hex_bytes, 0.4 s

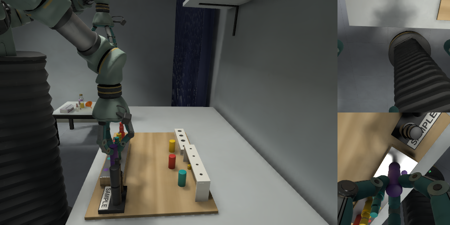R -143 287 507, 1 100 0, -99 1 -13, 15, tips 0 -15 145, 14 7 145, -13 9 145. L -302 39 1012, 0 100 0, 61 0 -79, 142, tips 0 82 147, 71 -41 147, -71 -41 147. Base. Camera 400, 1 33 94, 100 -4 0

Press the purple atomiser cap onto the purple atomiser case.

8037FF7F6800800800D248006EB8799428B58B56C88B98B5800800800800800800000800800800800800800800800800800800800
